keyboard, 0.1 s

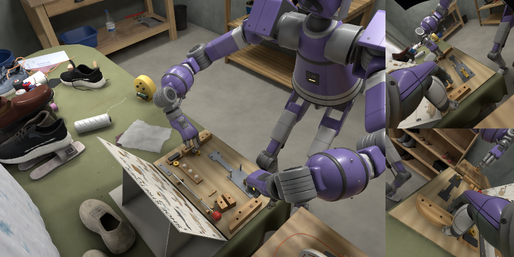R -70 820 785, 0 100 1, 68 0 -74, 32, tips 15 23 125, 24 70 126, 6 70 125, -10 40 66. L 146 723 467, 0 100 0, 53 0 -85, 48, tips 15 -15 124, 24 -78 126, 6 -78 125, -10 -40 66. Base. Camera 1595, -5 68 73, 100 8 0

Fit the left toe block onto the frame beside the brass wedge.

R> x16 thumb 0 -2 0 index 0 4 0 middle 1 3 0
